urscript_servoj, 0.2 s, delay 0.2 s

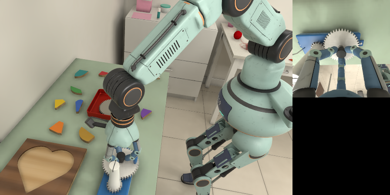R joints -34 48 74 -6 51 168, 495 342 68, 1 0 -100, -65 -76 -1, 22, tips 0 -19 146, 17 9 147, -17 10 146. Torso joints 275. Base. Camera 470 730 606, -6 -78 -62, -100 1 9
servoj([-0.5865, 0.8379, 1.2960, -0.1005, 0.8845, 2.9284])
rq_move(215)
set_thumb([0.000, -0.019, 0.146])
set_index([0.017, 0.009, 0.147])
set_middle([-0.017, 0.010, 0.146])
set_torso([0.275])
set_base([0.000, 0.000, 0.0000])

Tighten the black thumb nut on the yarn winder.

servoj([-0.5833, 0.8085, 1.3047, -0.0943, 0.9057, 2.5798])
rq_move(200)
set_thumb([0.000, -0.023, 0.147])
set_index([0.021, 0.012, 0.147])
set_middle([-0.021, 0.012, 0.146])
